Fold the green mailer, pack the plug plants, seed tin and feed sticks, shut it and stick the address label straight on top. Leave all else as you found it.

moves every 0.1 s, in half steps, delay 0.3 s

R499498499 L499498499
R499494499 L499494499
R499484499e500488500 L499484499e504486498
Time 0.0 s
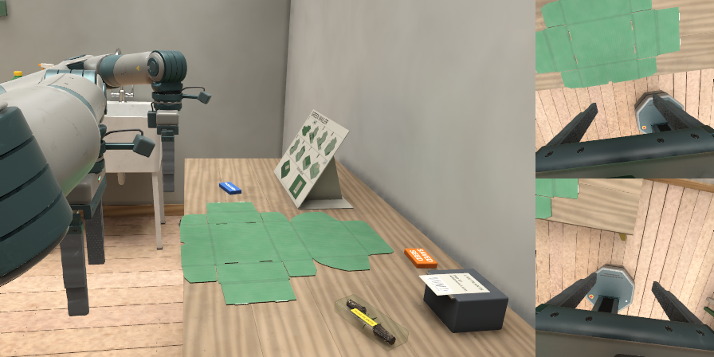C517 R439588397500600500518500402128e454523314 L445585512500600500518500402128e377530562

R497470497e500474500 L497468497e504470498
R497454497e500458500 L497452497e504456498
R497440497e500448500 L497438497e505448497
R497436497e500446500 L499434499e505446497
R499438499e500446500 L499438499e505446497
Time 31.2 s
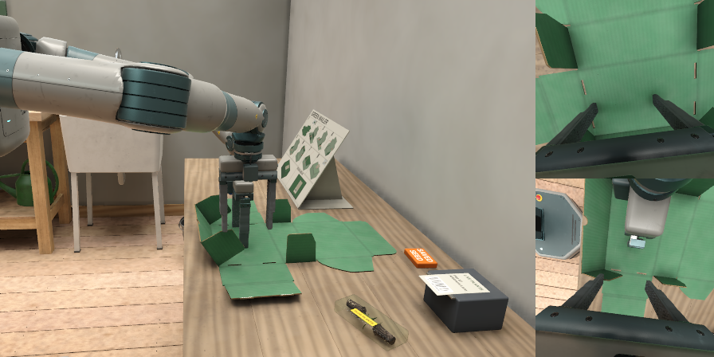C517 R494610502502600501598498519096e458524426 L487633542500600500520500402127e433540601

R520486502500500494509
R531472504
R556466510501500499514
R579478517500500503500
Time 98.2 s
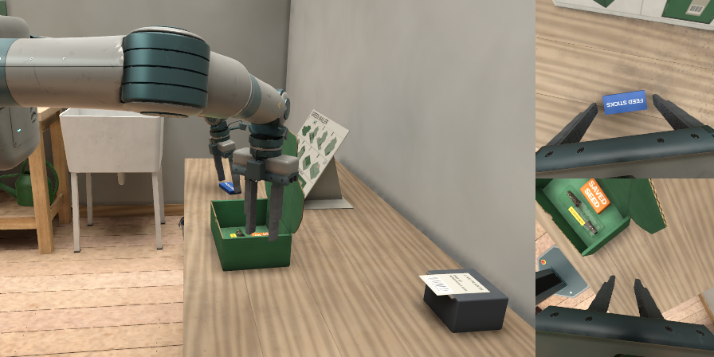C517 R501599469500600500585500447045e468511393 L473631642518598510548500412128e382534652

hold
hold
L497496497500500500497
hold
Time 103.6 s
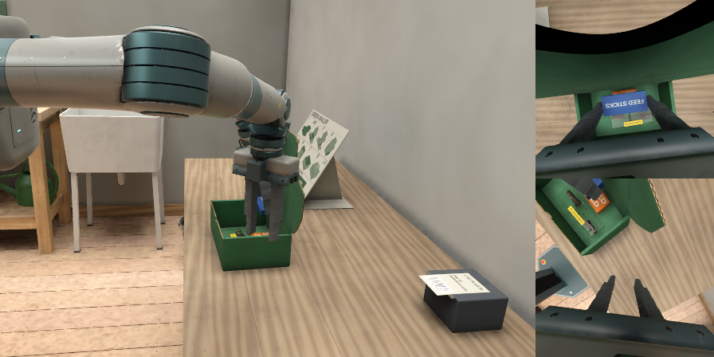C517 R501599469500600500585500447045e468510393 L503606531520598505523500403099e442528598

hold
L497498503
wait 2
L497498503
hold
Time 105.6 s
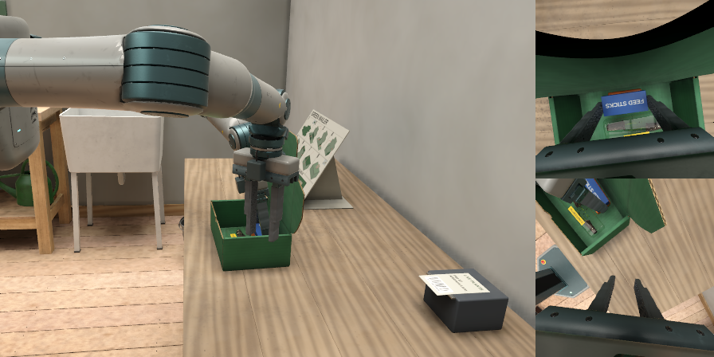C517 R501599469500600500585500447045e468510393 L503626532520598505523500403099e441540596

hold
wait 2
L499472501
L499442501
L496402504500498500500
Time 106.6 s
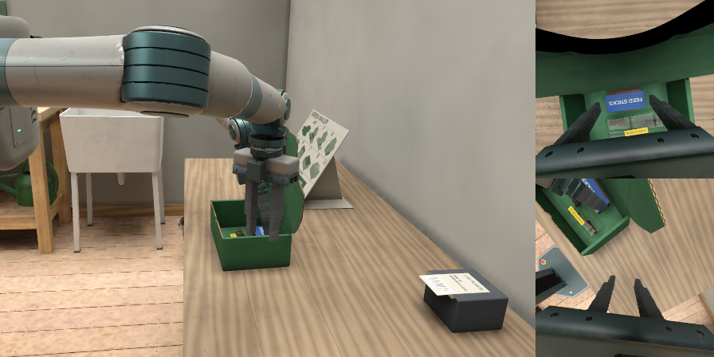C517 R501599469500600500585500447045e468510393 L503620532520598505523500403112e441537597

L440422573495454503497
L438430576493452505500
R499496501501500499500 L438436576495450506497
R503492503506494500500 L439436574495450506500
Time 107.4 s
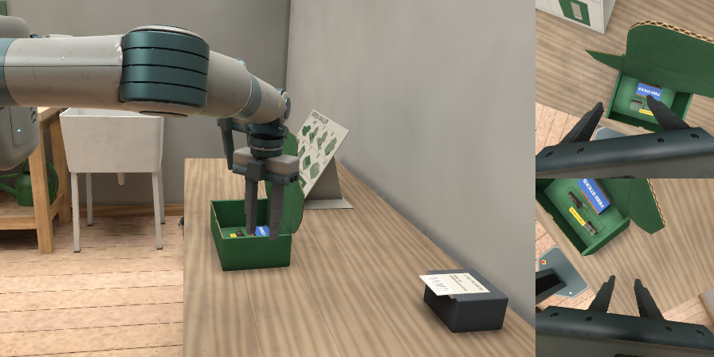C517 R502598469500600502586501448045e467511393 L487588552514599507565497424097e431521617

R528462514527466497500 L437436573493452505497
R528462514525466496500 L442436571495450506500
R528462514528466496500 L447440568495450506497
R526462516528464496500 L471446557495450506500
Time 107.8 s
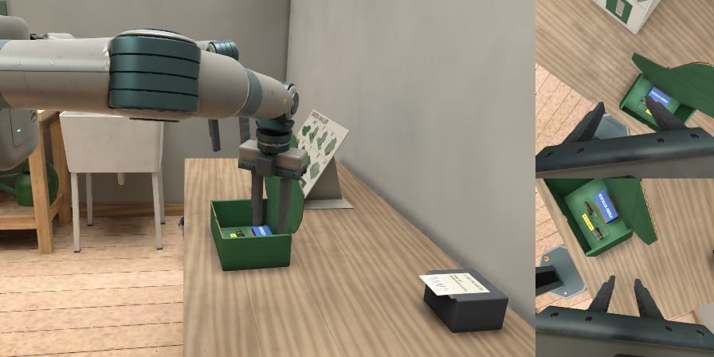C517 R506594471500599514593505463045e465511388 L477578565510599506583495445091e421516628

R525462514528466496500 L495456541495452506497
R526462516527466494500e498512496 L532470524495452506500
R526464516527466494500 L566482508496452504497
R529464515528466496500 L590492495495452503500
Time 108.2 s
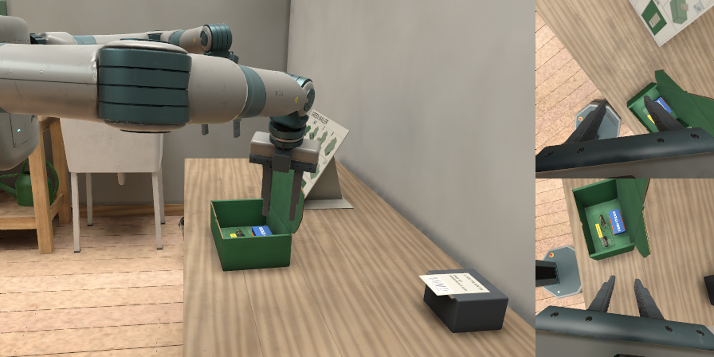C517 R510588473498596529598507484045e464514384 L470568576505600505596496472085e412512636

R531466517528466496500 L604498489495452503497e569496438
R534472522527466497500 L614510487495452503500e574502429
R538484529525468496500 L618522491496458502497e571506427
R543502536517476496500 L602536500497470500500
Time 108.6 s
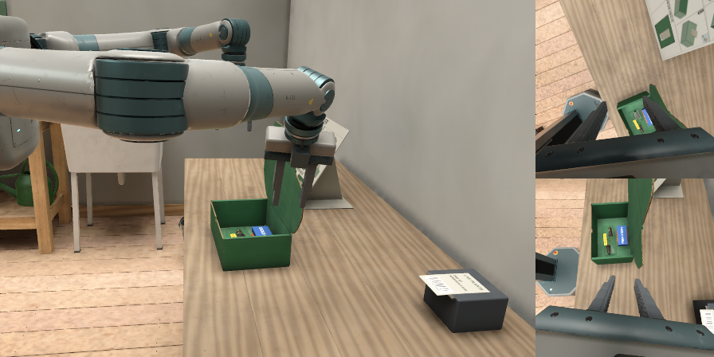C517 R516582476493590543600505504045e463516383 L481565577501600502600499499079e416510633

R540520536 L578544506499484499497
R527518530 L544534507
R511512515 L519520506503500497497
hold
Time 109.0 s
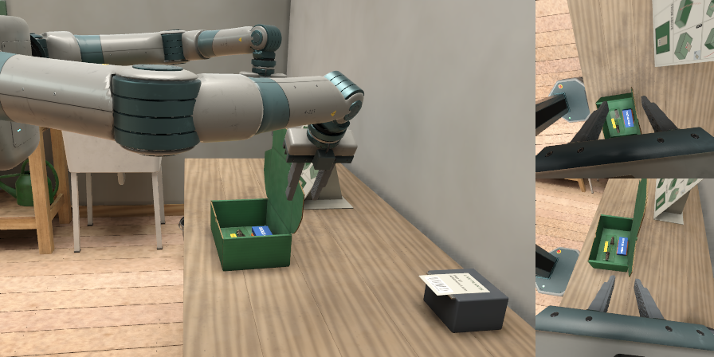C517 R523580481487584552598502522045e466521388 L499569576498600499598502522073e427511622

R496498499501500499500 L499498499501500499497
hold
L499498499499500499497
hold
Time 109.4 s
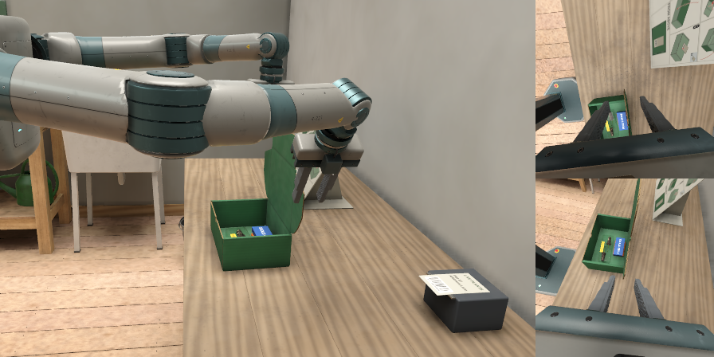C517 R525582483486584552597501523045e468523394 L503573577499600500597501523067e430513618

L497498500500500500497
L496498502500500500500
L497498500500500500497
R497498503 L497498500
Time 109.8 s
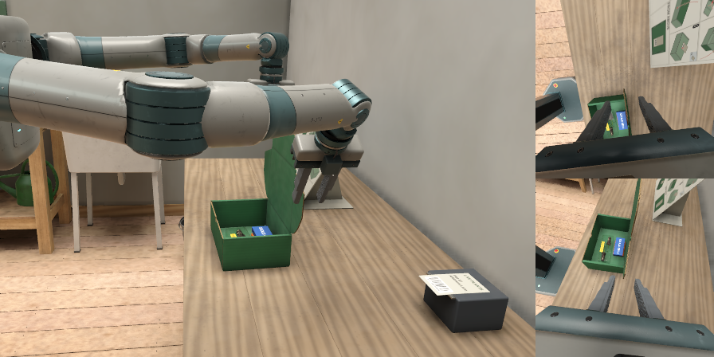C517 R525582483487584553597501523045e468523393 L503573576499600500597501523064e430513618

R497498503 L497498500500500500497
hold
L496498502500500500497
hold
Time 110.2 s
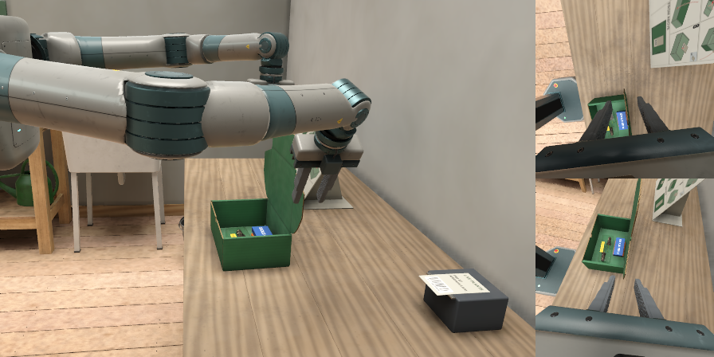C517 R525582483487584553597501523045e468523393 L503573576499600500597501523055e430513618

L497498500500500500497
hold
R496504504500500500497 L499506499500500500492
R495516512 L497520497
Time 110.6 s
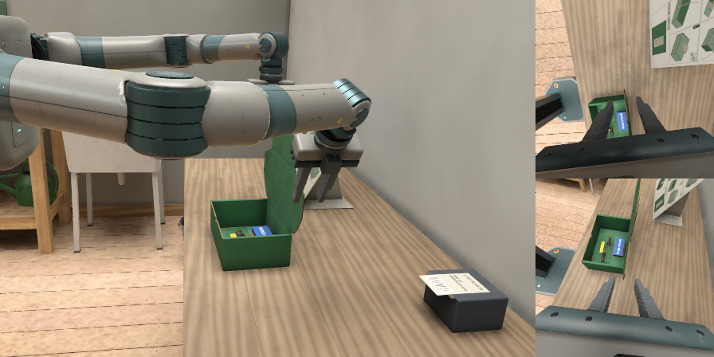C517 R525582484487584553597501523045e468523394 L503573577499600500597501523049e430513619

R493534523500498500491 L497542497501498499492
R492550533 L496562499
R489556536500498500478e510528533 L497568500500498497477
R489552533 L497564500
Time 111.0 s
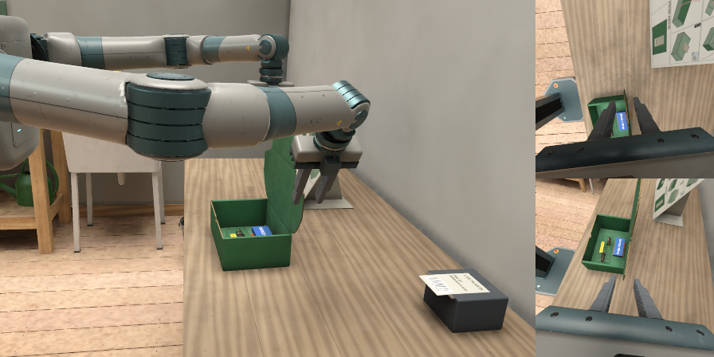C517 R525584485486584553597501523033e468524394 L503575576499600500597501523033e430513618

R491538525 L497544500
R494520513 L496524499
hold
hold
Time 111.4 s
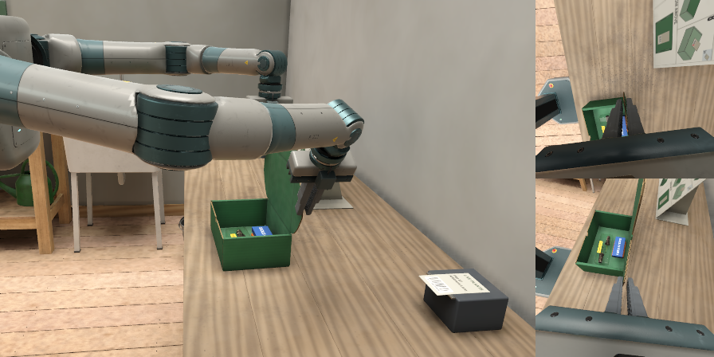C517 R524593490485584553597502524011e469528398 L503586576500600500597500524010e429519619

R497498500500500497490 L499498499500500500490
hold
hold
R497498500500500500500
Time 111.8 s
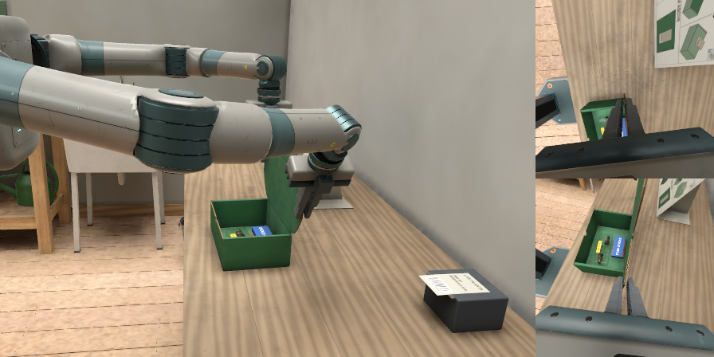C517 R523595491486584553597501524011e470529399 L503588576500600500597500524010e429521619

R496496499500504500500 L496498499500496500500
R490496499500512500500 L491498498500488500500
R486498498500524500500 L486498495501476499500
R480498498500534500500 L480498493501466499500
R476498497500542497500 L477498490501458499500
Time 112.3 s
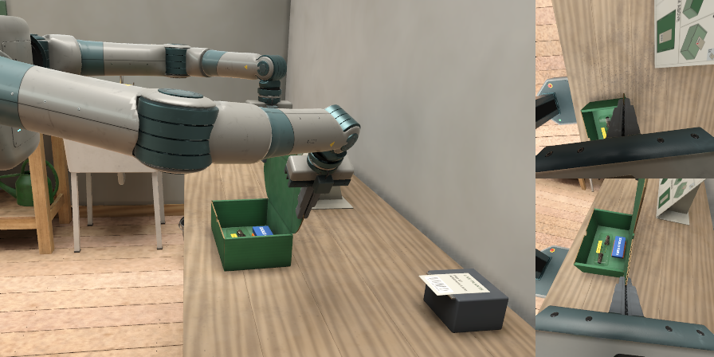C517 R523595492487584553597501524002e469529398 L503588576499600500597501524002e429521619

R473498497500544497500e482480454 L477500487501456499500
R473498500500546497500e485474463 L477500487500454497500
R472498502500546497500 L475500486500454497500
R472500504500546497500 L475500486500452497500
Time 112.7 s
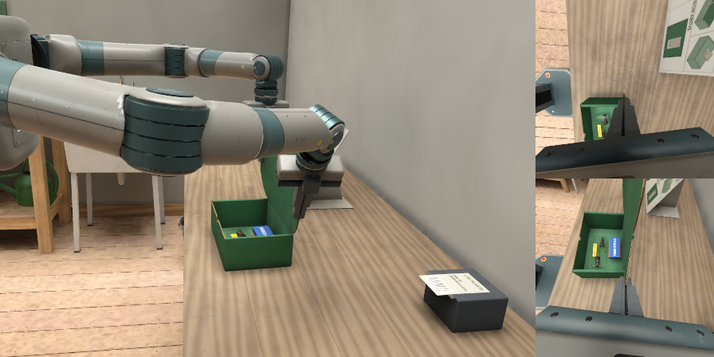C517 R521595491496584554600500507002e467528391 L501588575500600500592500540002e428521621

R471500506503546497500 L476500484501454496500
R472500507501546496500 L478502483500454494500
R471502509503544494500 L476502481500454494500
R471502509503544494500 L478502480498454493500
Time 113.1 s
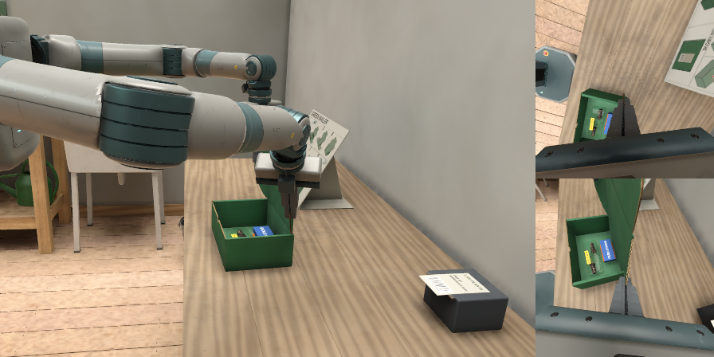C517 R517595491513583554598498480002e463524384 L497588573502600500578498563002e426521623

R471502512504544496500e505510510 L478504480500454492500
R474504511505546494500 L479504479500454492500
R474504514505546494500 L482504478498454490500
R475506516507544493500 L482506478498456490500
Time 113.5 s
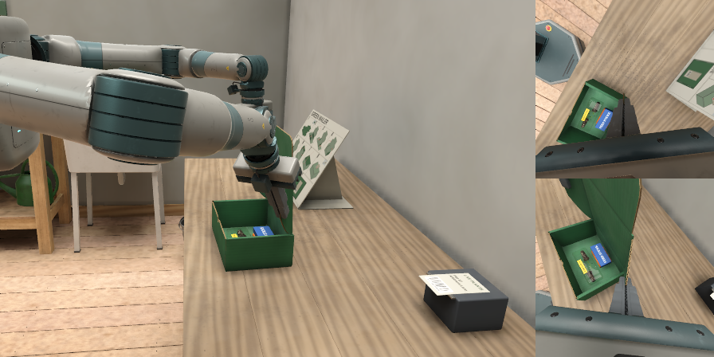C517 R512595492529582550589496455002e462522381 L494588570506600501559496581002e424522625

R478506515507544493500 L483506477497456489500e500502500
R480506517508544491500 L483508477498456487500e499502501
R480506517508544491500 L483508477496456486500e500506500
R478508518511544491500 L484508475496458486500e499514499
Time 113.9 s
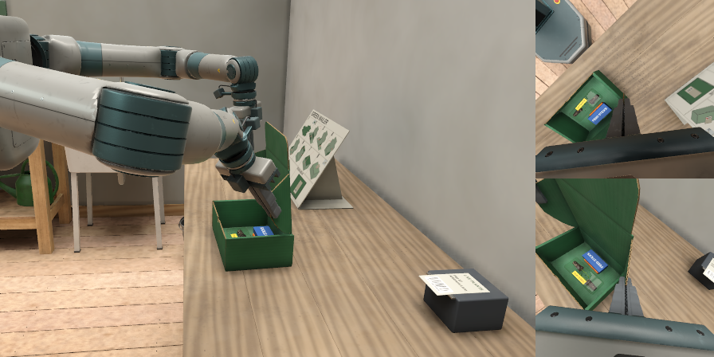C517 R508596494545578542574494433002e463527383 L491589567511599503535494593002e423523626

R481508518511544491500 L486508477495458485500
R481510518512542489500 L487510475493458483500
R480514517513540485500 L484516475495460479500
R480516514516536479500 L483518477496464472500
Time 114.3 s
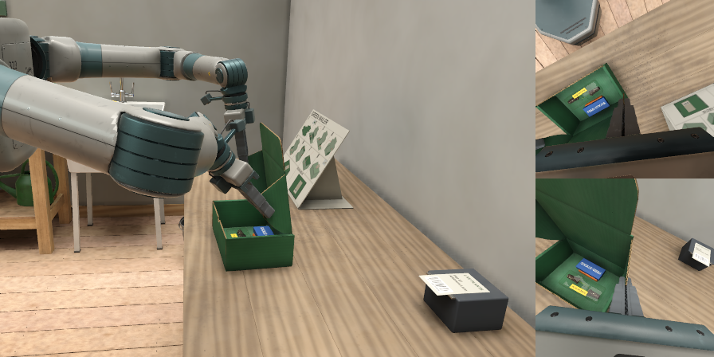C517 R505597497560573533554494416002e466536391 L488591563517598504510494599002e423524626

R481520512517532475500e499576558 L480524480497470468500
R482524508517524469500e493576547 L479528481499476465500e488538505
R482528502515516465500e485576535 L478532486503484460500e488544505
R482526500512510465500e480568522 L478532488505490461500e488544505
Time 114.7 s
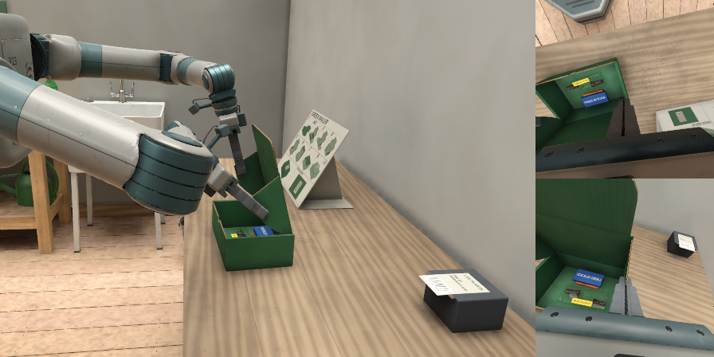C517 R502599500572565523532498405002e467546402 L486593559527596507486497599002e422527626

R484524497510504468500 L480530493505496467500e487544502
R489516498507502477500 L484522494503498476528e490532502
R493510499 Le494520500
hold
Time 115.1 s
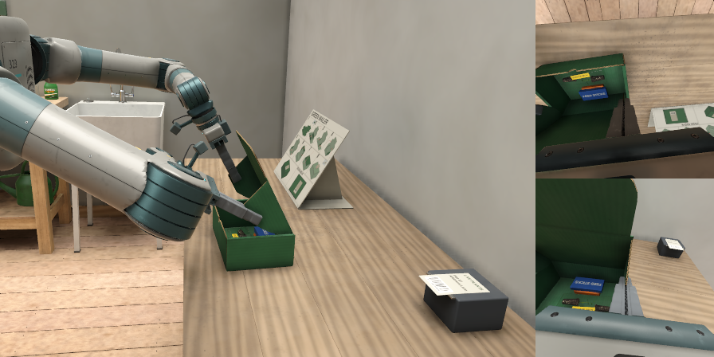C517 R499604501586547519521502402002e465559408 L483598557547588511475501597002e420534628

hold
L491486498
L477468496
L462444498503506503500
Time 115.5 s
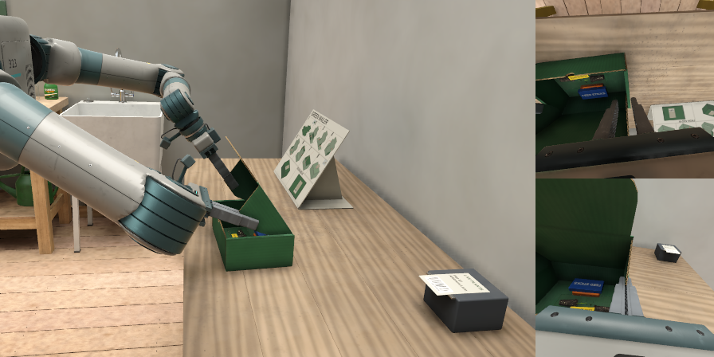C517 R498606501590538520520502402002e463564409 L481601556556582513474502597030e419538628

L451424510505518507500
L450420523506528511500
L458430535506538514500
L467442540507542517500e435434555
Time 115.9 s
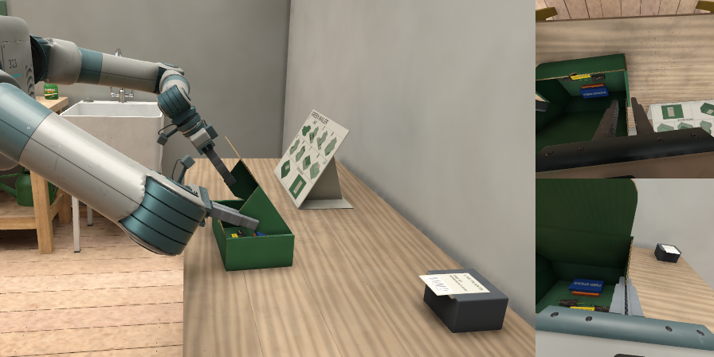C517 R498606501591538520520502402002e463564409 L478597556555582513475502597030e419536629

L477448541508544518500
R497498500500500500500 L483448533508544518500
L491446525508544518500
R499498499 L502440513508544518500
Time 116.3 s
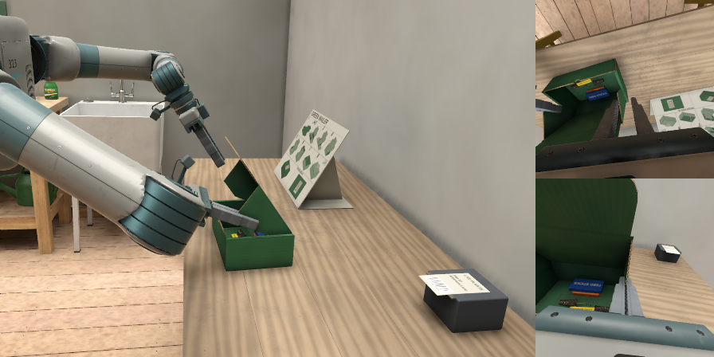C517 R498606501591538520520502402002e463564409 L471585561551586506494497600030e410526637

L510436501508544518500
L516434491508544518500
L519436482508544518500
L524440473507544517507
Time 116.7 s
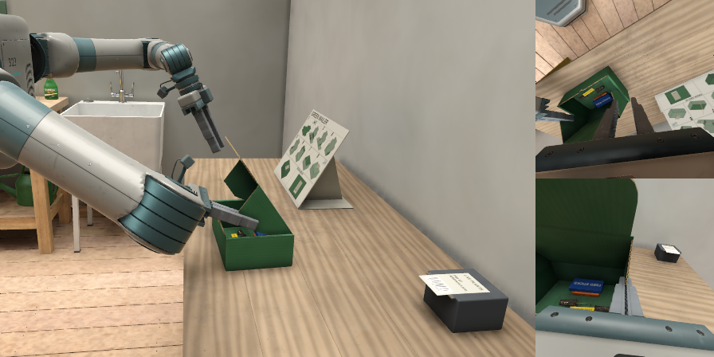C517 R498606501591538519520502402002e463564409 L470578565544590499517493598030e403517643

L526448465507544517500e549462460
L530458454508544518509e560466451
L532468443509544516500e570472439
L535476434509544516510e578476428
